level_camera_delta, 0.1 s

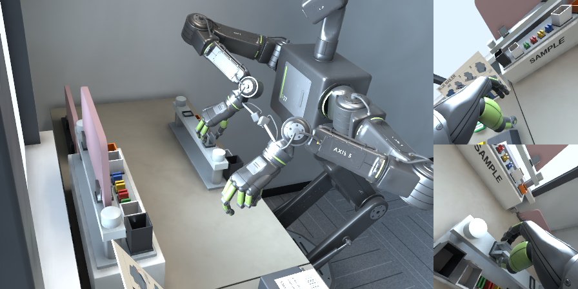R 52 738 1219, -12 96 27, -91 0 -41, 30, tips 15 24 124, 24 69 126, 6 69 125, -10 42 56, -22 42 51. L 127 655 781, 0 100 -1, 89 0 45, 51, tips 15 -14 124, 24 -80 125, 6 -80 125, -10 -41 66, -21 -39 60. Base. Camera 879, 5 53 85, 99 -10 0

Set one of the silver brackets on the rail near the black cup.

R500501501500500500510t500494500i500507500m500507500r500499502l500499501 L500500500500500500501t500501500i500500500m500500500r500500500l500500500
